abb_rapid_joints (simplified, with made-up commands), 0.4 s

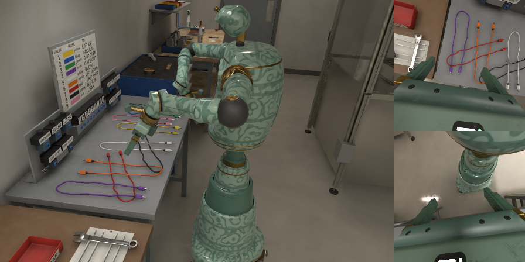R joints 92 34 -120 125 123 -79 -76, 220 -138 117, -47 -1 -88, -1 100 0, 110. L joints 35 96 -40 128 88 -67 60, 409 417 247, 50 0 -87, -1 -100 -1, 110. Torso joints 422. Base. Camera 84 1344 827, 8 -88 -47, -99 -12 5
T_ROB_R: MoveAbsJ [91.8,34.3,-120.3,124.6,122.9,-78.7,-76.0], v10, fine, tool0;
T_ROB_R: g_MoveTo 110.0;
T_ROB_L: MoveAbsJ [35.4,95.7,-39.9,128.0,87.6,-67.2,59.7], v10, fine, tool0;
T_ROB_L: g_MoveTo 110.0;
Set_torso [422.1];
Set_base [0.0,0.0,0.0];

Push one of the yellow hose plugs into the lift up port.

T_ROB_R: MoveAbsJ [91.8,34.3,-120.3,124.6,122.9,-78.8,-76.1], v150, fine, tool0;
T_ROB_L: MoveAbsJ [35.4,95.6,-39.8,127.9,87.6,-67.3,59.7], v200, fine, tool0;
Set_base [55.8,-19.0,-0.2];
